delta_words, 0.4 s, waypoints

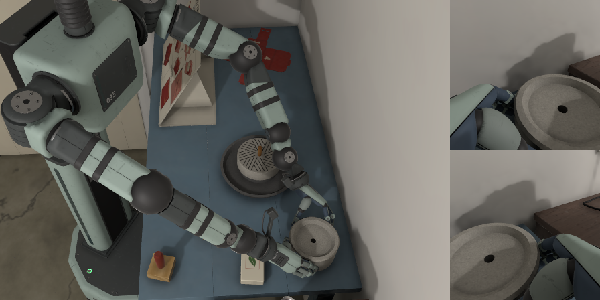R 198 1130 548, 51 68 53, 65 10 -75, 81, tips 7 -11 102, 13 95 101, 0 91 104, -11 83 102. L 234 1126 624, -12 69 -72, -99 -8 9, 81, tips 10 10 103, 12 -92 102, 2 -89 105, -11 -87 102. Base. Camera 1167, 0 78 62, 100 0 0

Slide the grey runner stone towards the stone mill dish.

R right 6 up 24 away 12 tipaway 1 ccw 1 tipright 1 close 4t506509503i505489505m503494501r500499500 L left 9 up 23 near 13 tipnear 1 cw 2 close 8t503492503i506507503m502504501r500504500 B500500500
